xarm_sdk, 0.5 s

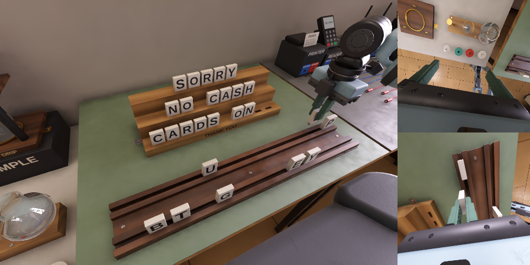R 425 -513 948, 1 1 -100, -100 1 -1, 11. L 401 381 1118, 0 0 -100, 0 -100 0, 110. Base. Head -24 46. Camera 194 -33 1290, 63 -28 -72, -41 -91 0
right.set_servo_cartesian([424.8, -512.9, 948.2, -179.6, 0.3, -90.6])
right.set_gripper_position(87)
left.set_servo_cartesian([401.5, 380.9, 1117.6, -180.0, -0.1, 0.0])
left.set_gripper_position(850)
base.move(0.0, 0.0, 0.0)
head.move(-24.1, 46.1)

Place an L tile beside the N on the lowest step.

right.set_servo_cartesian([521.3, -442.8, 962.9, -179.8, 0.2, -90.5])
right.set_gripper_position(2)
left.set_servo_cartesian([402.4, 381.2, 1117.1, -180.0, 0.0, 0.0])
base.move(-0.1, 0.0, 0.0)
